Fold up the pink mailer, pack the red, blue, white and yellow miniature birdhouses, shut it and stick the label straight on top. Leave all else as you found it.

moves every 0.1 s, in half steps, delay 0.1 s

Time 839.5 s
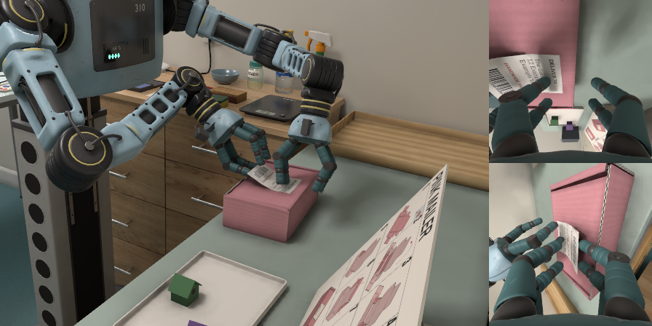C523 R510601491572561468444579525023t518480631i519519632m481520631r481481631e432585445 L532604477486593466591498459057t518537631i519464632m481463631r481537631e521556569

R489496502499500498500 Lt500488500i500510500m500511500r500488500
R474490508497500492500 Lt500491499i500513498m500513498r500487498
R459482493496500491500 L498508501t500479495i500533491m500532491r500468491
R450476461496500491500 L502494499t500469487i500551476m500546477r500455477
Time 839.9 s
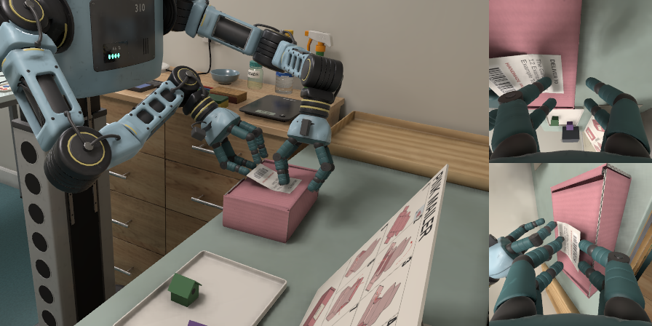C523 R508600492573560467446580524023t518480631i519519632m481520631r481481631e432585445 L532605477486593466591498459046t518528631i519466631m481472630r481527630e521557569

R450474423 L499482503t500469485i500551472m500543474r500457474
R452476393500500500500 L491468508t500510504i500486505m500483506r500517506e508482516
R456476378501500504500 L478470524t500517507r500521508
R465476369503500508500 L466484539i500475510m500479508
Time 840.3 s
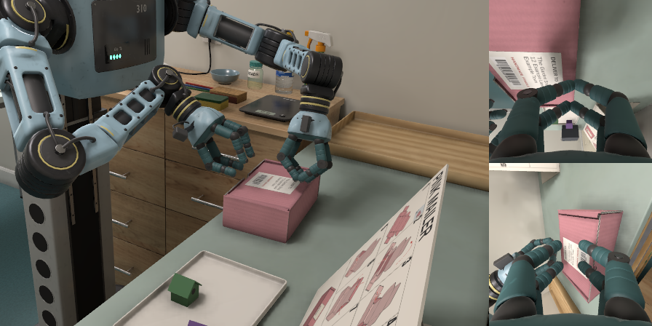C523 R500596479575558467447582524023t518480631i519519632m481520631r481481631e423583435 L532602477487593465591497459003t518514627i519495624m481491625r481509625e521556571

R477476366505502511500 L459500549
R490474362506502516500 L456512553m500495501
R498474364507502517500 L465524545
R502472364508500519500 L477536530i500499500m500501500
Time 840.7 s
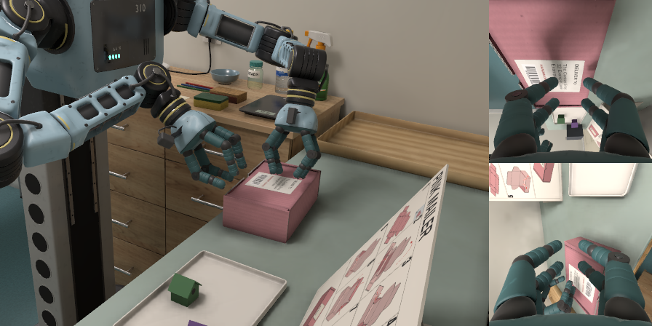C523 R497593457571564469442577526022t518481631i519519631m481519631r481481631e407572421 L526602485488593464591496459035t518526631i519475631m481474631r481525631e522555579

R502476388508500516500 L488536515m500501500
R503482428 L494526506
Li500500501
Lt500497500i500502500m500504499r500496499
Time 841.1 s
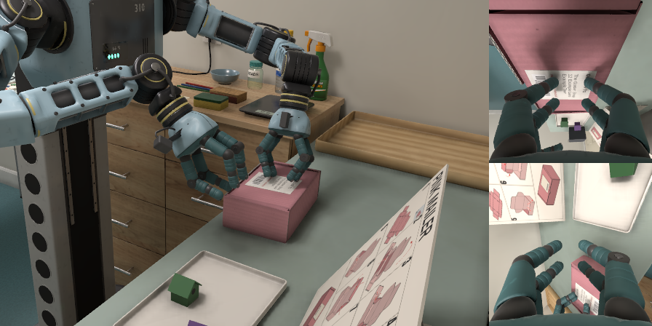C523 R496589440565570472436571529022t518481631i519519631m481519631r481481631e398561414 L524605487488593464591496459035t518527631i519476630m481475631r481526631e521557583

R503500501 L501508502501500502500t500492499i500508499m500511498r500489498
L501488502t500488497i500515496m500517495r500483495
L488480508t500487497i500517496m500516495r500484495
L467480515t500493499i500509498m500506498r500493498
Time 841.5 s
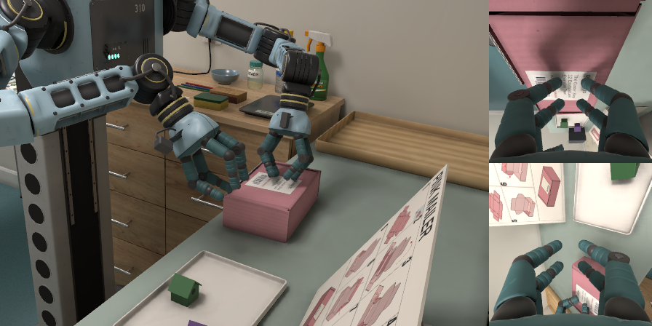C523 R497590439565571472436571529022t518481631i519519631m481519631r481481631e397560414 L524605487488593465591496459019t518519629i519484628m481486628r481514628e521557583

L456500520t500508503i500488504m500486504r500513504
L465524516
L484528508
Lr500507501
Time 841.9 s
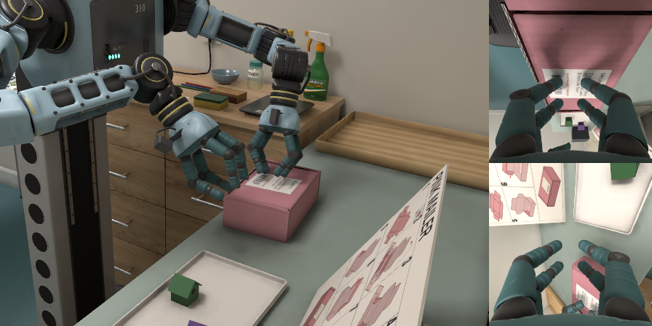C523 R497589439565571472436571529022t518481631i519519631m481519631r481481631e397560414 L518605490488593464591496459028t518523631i519479631m481479631r481521630e521557586

R500500500 L500500500500500500500i500495501m500497500
Lt501502500i500494501
Li500493501
Lt501502500i500494501
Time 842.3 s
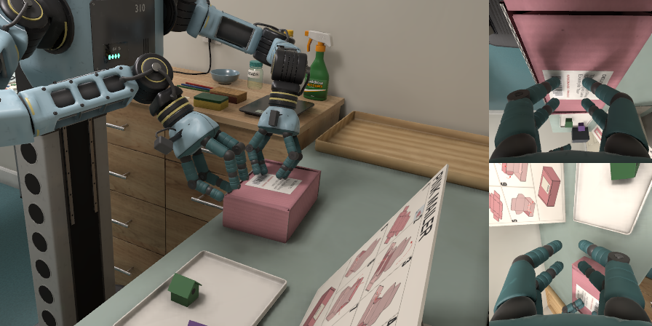C523 R497589439565571472436571529022t518481631i519519631m481519631r481481631e397560414 L518605490488593465591496459032t519525631i519477631m481474631r481525631e521558586

Lt500502500i500494501
hold
L499496503
R498500504 L498488504t500499500
L498498504
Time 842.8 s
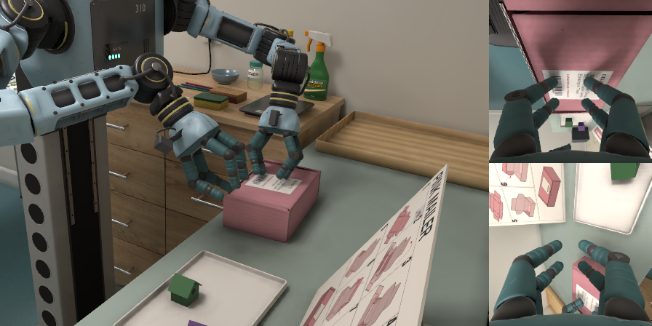C523 R497589439565571472436571529022t518481631i519519631m481519631r481481631e397560414 L518605490488593465591496459037t519526631i519474631m481474631r481526631e521558586

R498500504498500501500 L497518502498500501500i500501500
L497528502i500503500
hold
Li500503500
